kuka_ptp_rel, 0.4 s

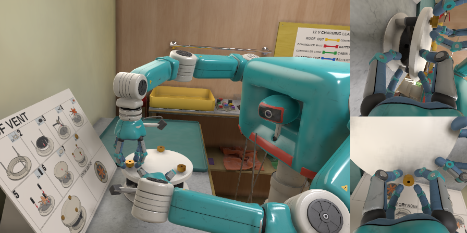R joints 97 13 -86 46 -78 82 -171, 562 -11 107, 0 1 -100, 75 66 1, 37, tips 0 -25 123, 25 0 124, 0 26 123, -25 0 123. L joints 50 26 -29 63 -73 84 -36, 506 72 69, -25 -87 -43, 58 -49 65, 51, tips 0 37 123, 28 0 122, 0 -28 122, -40 0 123. Torso joints 386. Base. Camera 666 677 454, -30 -91 -29, -95 30 6

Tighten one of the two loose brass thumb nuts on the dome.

R: PTP_REL {A1 -0.11, A2 -0.01, A3 -0.06, A4 0.05, A5 -0.05, A6 -0.12, A7 0.03}
R: GRIP(32.1)
R: SET_thumb({thumb_x 0.0, thumb_y 4.5, thumb_z 0.0})
R: SET_index({index_x -5.5, index_y 0.0, index_z 0.0})
R: SET_middle({middle_x 0.0, middle_y -3.8, middle_z 0.0})
R: SET_ring({ring_x 4.6, ring_y 0.0, ring_z 0.0})
L: GRIP(33.5)
L: SET_thumb({thumb_x 0.0, thumb_y -2.3, thumb_z -0.7})
L: SET_index({index_x -3.5, index_y 0.0, index_z -0.5})
L: SET_middle({middle_x 0.0, middle_y 3.1, middle_z -0.5})
L: SET_ring({ring_x 4.8, ring_y 0.0, ring_z -0.1})
